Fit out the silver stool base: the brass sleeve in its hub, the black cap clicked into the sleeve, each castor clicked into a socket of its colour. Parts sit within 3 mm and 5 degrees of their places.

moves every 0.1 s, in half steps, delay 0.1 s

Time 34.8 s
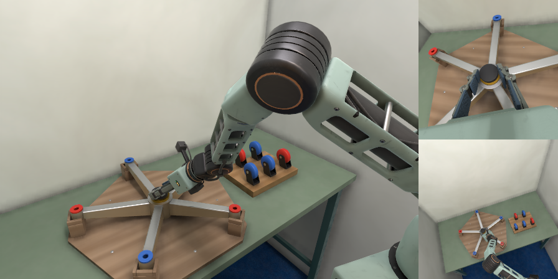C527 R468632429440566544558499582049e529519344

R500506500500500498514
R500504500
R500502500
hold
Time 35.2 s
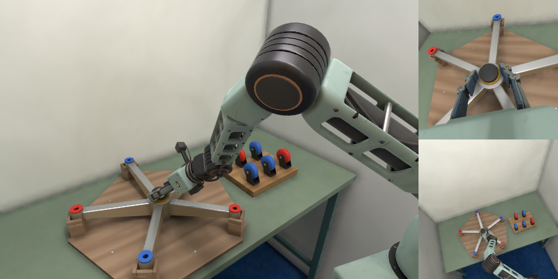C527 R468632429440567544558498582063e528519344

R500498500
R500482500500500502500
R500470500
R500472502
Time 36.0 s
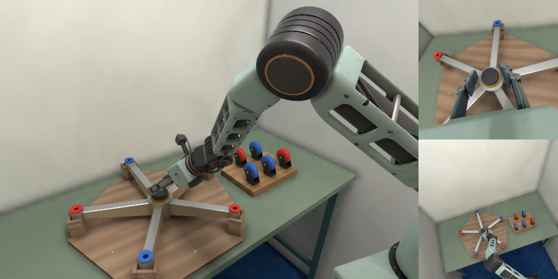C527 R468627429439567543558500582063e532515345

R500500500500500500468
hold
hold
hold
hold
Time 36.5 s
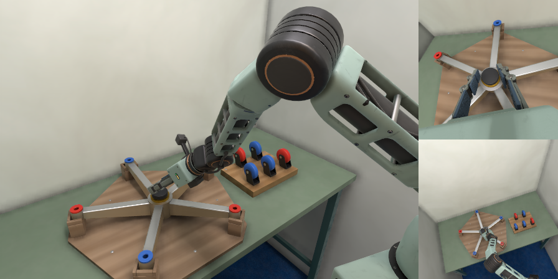C527 R468627429439567543558500582043e532515345

hold
hold
hold
R500510500
R500520500498500498500
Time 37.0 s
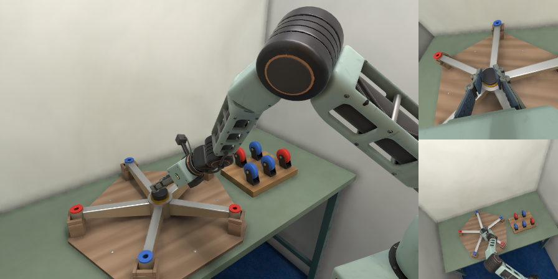C527 R468627429439566543558500582031e532515345

R500524500
R502522498498500498500
R504530497499500494500
R504540497497500492500
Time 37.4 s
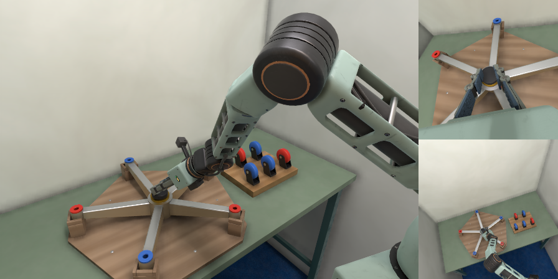C527 R468629430439567543558500582031e531517346

R508554497495500489500
R511568495494500487500
R511568495494500485500
R496508503500500498500
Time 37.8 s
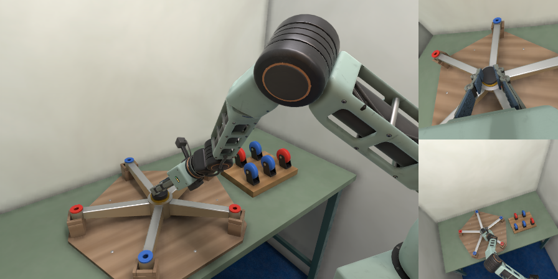C527 R468629429439567543558500582031e530517347

R496508503500500500500
hold
hold
hold
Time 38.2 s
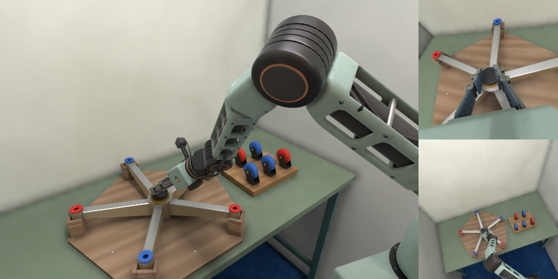C527 R467629430439566543558500582031e530517346

hold
R500506502
R500504500
R500502500
R500500500500500498505
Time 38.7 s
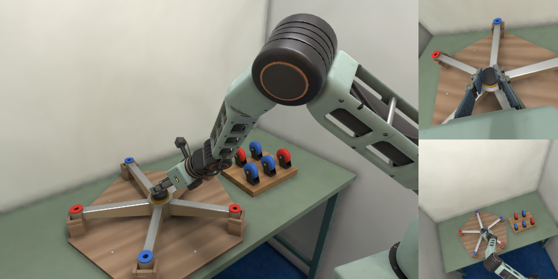C527 R467629430439567543558500582031e531517346

R500494500500500500500
R502486500
R510474503
R525466507500502500500
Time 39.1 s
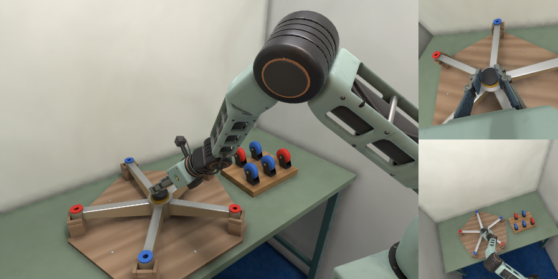C527 R468628430439567543558500582036e532515346

R555468515500504500500
R578478522502504500521
R595488526502506500500
R601498527500510500500
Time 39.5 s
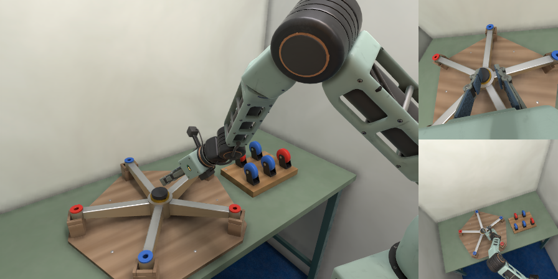C527 R479622433440566545560500580039e537508347

R601506527500512500500e508494513
R601510529500512500500e502500516
R599512527500512500500
R601514527500512500500
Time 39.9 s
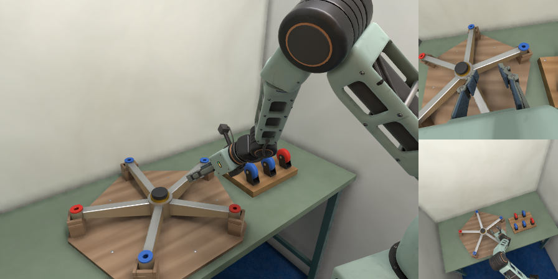C527 R501622438444566550566500575057e540506350

R601516527502514500500
R599518529502514500500
R601520529500512500500e498522544
R601522531500512500500
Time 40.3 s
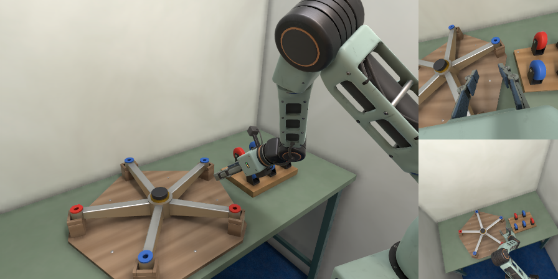C527 R523625444448565556573500568057e541508358

R597524531500512500500
R592526534500510500500
R584530535500510500500
R564530533e503542557
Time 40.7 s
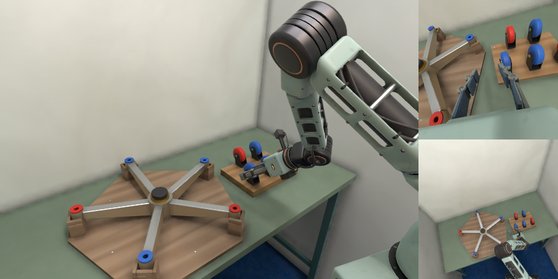C527 R545630451453565560579500562057e542514371

R537528527500504500500
R514522520
R503512510
hold
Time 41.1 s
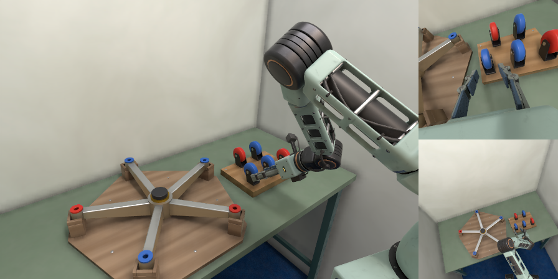C527 R554636457455565561581500559057e542522381

hold
hold
hold
R486518514
R474534529
